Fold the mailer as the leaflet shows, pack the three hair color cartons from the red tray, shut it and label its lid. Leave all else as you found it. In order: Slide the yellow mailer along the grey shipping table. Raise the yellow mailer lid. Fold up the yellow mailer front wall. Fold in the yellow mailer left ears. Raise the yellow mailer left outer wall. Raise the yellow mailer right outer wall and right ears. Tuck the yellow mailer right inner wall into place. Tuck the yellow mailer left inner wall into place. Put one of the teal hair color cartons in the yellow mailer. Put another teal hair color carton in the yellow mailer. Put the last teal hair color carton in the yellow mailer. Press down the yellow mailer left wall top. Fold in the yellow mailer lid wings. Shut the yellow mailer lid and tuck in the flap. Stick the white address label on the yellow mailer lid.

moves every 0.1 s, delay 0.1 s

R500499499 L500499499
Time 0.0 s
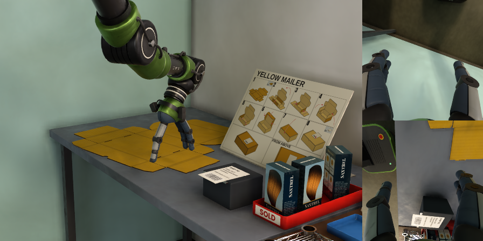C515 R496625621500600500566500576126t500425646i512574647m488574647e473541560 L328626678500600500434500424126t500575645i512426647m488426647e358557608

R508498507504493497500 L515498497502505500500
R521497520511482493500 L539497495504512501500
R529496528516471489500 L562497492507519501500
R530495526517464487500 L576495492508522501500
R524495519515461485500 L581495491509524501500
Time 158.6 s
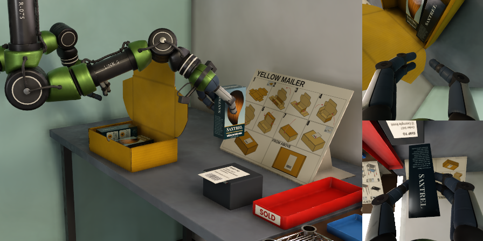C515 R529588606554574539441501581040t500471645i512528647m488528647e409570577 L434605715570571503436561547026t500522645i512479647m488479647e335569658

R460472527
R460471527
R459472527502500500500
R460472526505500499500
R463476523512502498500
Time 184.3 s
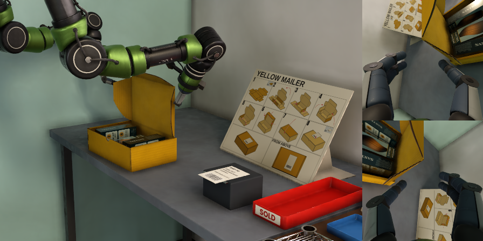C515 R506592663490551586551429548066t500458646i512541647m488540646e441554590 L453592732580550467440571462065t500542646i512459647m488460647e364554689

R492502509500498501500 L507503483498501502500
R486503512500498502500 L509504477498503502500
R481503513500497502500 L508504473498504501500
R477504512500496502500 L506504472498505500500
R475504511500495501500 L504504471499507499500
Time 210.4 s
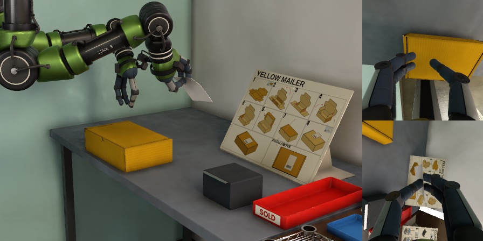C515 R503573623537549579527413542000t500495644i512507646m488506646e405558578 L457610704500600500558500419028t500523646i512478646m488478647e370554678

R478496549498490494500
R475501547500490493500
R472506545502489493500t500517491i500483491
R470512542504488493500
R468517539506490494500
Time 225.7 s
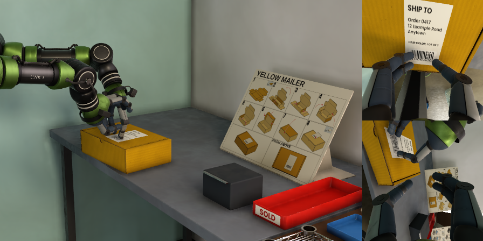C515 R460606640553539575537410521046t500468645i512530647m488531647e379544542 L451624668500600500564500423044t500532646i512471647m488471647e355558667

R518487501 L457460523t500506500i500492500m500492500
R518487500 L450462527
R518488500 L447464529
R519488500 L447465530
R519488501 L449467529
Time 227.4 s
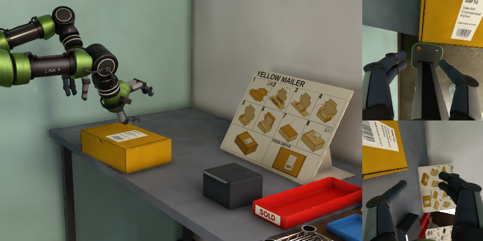C515 R473597641553539575537410521065t500459645i512540647m488540647e379549555 L419598687500600500564500423066t500542646i512459647m488460647e333558659

done
